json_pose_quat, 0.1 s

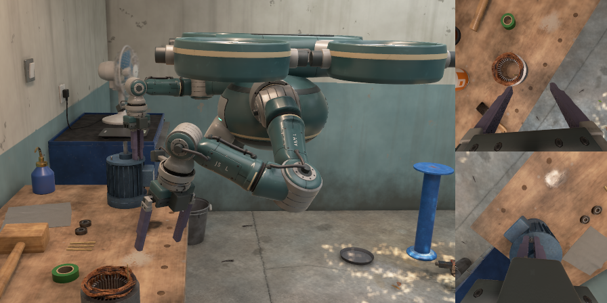R 397 -295 173, 0 1 -100, 75 66 1, 10. L 277 348 178, 24 -19 -95, -80 -59 -8, 80. Camera 201 1247 612, -6 -96 -26, -100 6 2
{"right": {"position": [0.397, -0.295, 0.173], "rotation": [0.000, -0.415, -0.910, -0.003], "gripper": 0.010}, "left": {"position": [0.277, 0.348, 0.178], "rotation": [0.030, 0.880, -0.450, 0.149], "gripper": 0.080}}

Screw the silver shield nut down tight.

{"right": {"rotation": [0.000, -0.636, -0.772, -0.002], "gripper": 0.000}, "left": {"position": [0.278, 0.348, 0.179]}}
